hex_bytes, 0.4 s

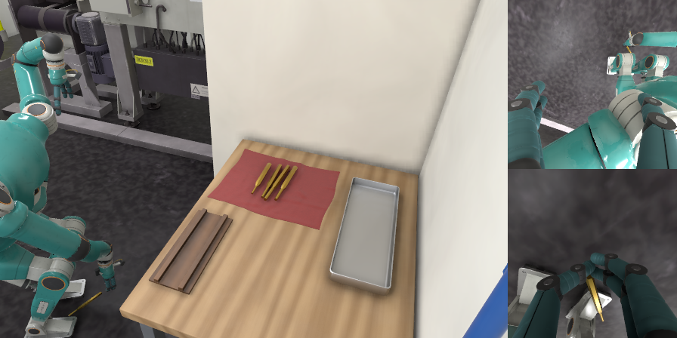R -644 1466 1048, -9 99 -10, 63 -2 -77, 0, tips 0 -5 143, 12 6 145, -12 4 145. L -744 698 1349, -10 99 -3, 14 -1 -99, 126, tips 0 75 145, 12 -74 147, -12 -74 147. Base. Camera 1583, 1 60 80, 100 -1 0

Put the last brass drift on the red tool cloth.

72F8186F77E17D56DDFFF8008657D28007B27DF8007B67E1800800800800800800000800800800800800800800800800800800800
